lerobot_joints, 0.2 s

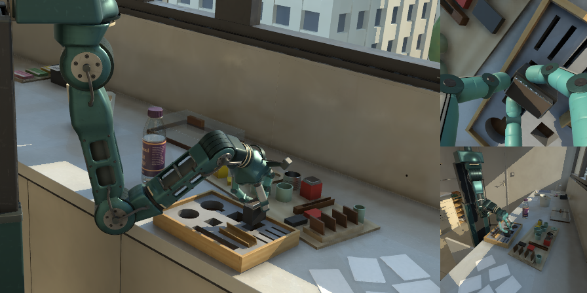R joints 11 4 127 35 -72 153, 508 21 967, 41 20 -89, -80 -38 -46, 25, tips 0 -13 147, 21 12 151, -22 12 151. Torso joints 696. Base. Camera -145 -1353 1663, 34 87 -35, 94 -34 7
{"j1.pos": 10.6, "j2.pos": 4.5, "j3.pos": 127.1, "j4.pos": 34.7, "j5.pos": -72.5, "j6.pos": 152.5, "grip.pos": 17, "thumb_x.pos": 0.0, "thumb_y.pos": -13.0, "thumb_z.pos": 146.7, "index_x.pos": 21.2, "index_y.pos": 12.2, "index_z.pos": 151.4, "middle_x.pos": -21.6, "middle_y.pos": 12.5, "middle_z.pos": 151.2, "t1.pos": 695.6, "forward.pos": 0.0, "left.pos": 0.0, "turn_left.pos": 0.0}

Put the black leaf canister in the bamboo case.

{"j1.pos": 12.8, "j2.pos": 4.8, "j3.pos": 125.3, "j4.pos": 38.0, "j5.pos": -72.2, "j6.pos": 153.3, "grip.pos": 7, "thumb_x.pos": 0.0, "thumb_y.pos": -12.0, "thumb_z.pos": 145.7, "index_x.pos": 3.0, "index_y.pos": 2.3, "index_z.pos": 142.2, "middle_x.pos": -4.3, "middle_y.pos": 2.4, "middle_z.pos": 142.1, "t1.pos": 695.6, "forward.pos": 0.0, "left.pos": 0.0, "turn_left.pos": 0.0}
